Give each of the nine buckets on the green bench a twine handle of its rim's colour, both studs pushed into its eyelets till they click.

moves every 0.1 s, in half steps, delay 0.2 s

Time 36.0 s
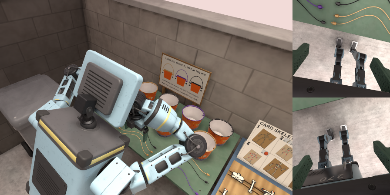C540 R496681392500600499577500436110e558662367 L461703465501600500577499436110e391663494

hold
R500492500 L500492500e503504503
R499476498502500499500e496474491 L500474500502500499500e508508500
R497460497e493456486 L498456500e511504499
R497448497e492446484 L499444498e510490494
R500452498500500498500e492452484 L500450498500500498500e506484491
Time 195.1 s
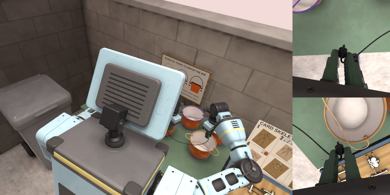C540 R599709418500600500574500567012e608671344 L546710431500600500547500412013e469665439

R494504542500428500500 L511504513500554500500e508492494
R494502540500432500500 L509504513500550498500e505492497
R496502532500444500500 L506502510500542498500
R498504524500458498500 L504502507500532500500
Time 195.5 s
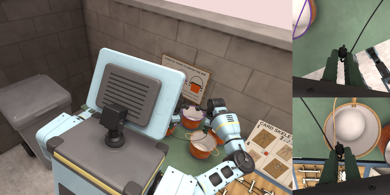C540 R598710428499600500529500596012e604670353 L548711434500600500509500400013e471664438

R499500514500474498500 L505500505500520500500
R499500506500488500500
hold
L500500498500500500500
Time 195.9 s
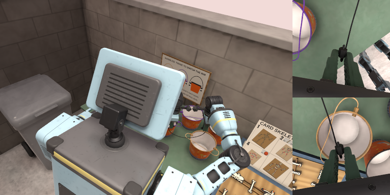C540 R598710431500600500507500600012e602670356 L549711435500600500493500400013e472664437

hold
hold
hold
hold
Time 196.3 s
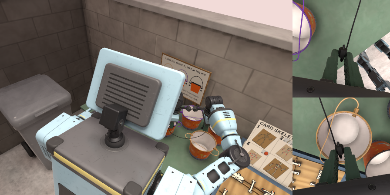C540 R598710431500600500507500600012e602670356 L549711435500600500492500400013e472664437

B503500498
B511499494
B523498488
B535498482
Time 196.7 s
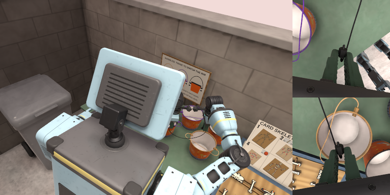C540 R598710431500600500508500600012e603670356 L549711435500600500492500400013e472664438

L504506507 B546497476
B554496471
B560495468
B563494466
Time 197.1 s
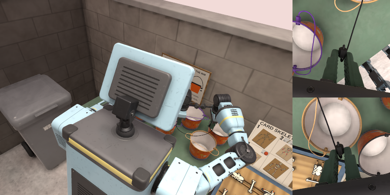C540 R616710438500600500515500599012e615670363 L567712446500600500485500401013e491664454

B564494465
B563494466
B559495469
B552496472
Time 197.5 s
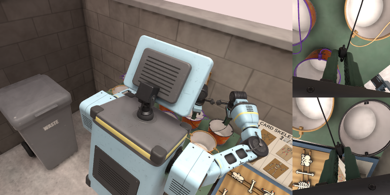C540 R642711446500600500525500597012e633670371 L594712459500600500475500403013e519664475

B544496476
B535497481
B524498487
B511500494
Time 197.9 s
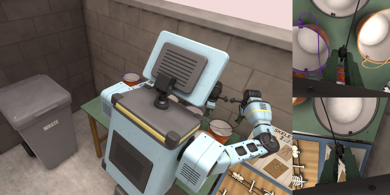C540 R661711450500600500532500595012e646670376 L615712466500600500468500405013e541664488

hold
hold
hold
hold
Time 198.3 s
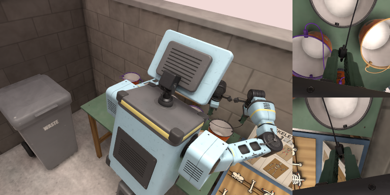C540 R663710450500600500533500594012e648670376 L616711467500600500467500406013e543664489

hold
hold
hold
hold
